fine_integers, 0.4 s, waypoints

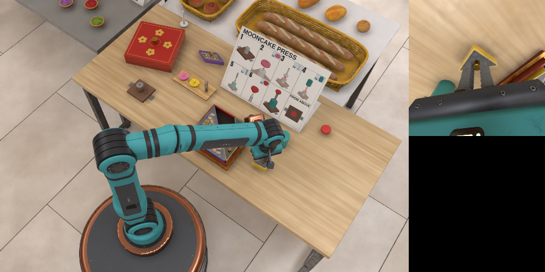R 345 -464 54, 0 0 -100, -51 86 0, 13. Base. Camera -411 -443 1536, 47 14 -87, 25 -97 -2
34457,-46390,5371,-8324,30266,-13,1317,0,0,0

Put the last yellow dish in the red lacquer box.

35643,-44584,11213,-7105,30577,-16,19,-9,-7,0
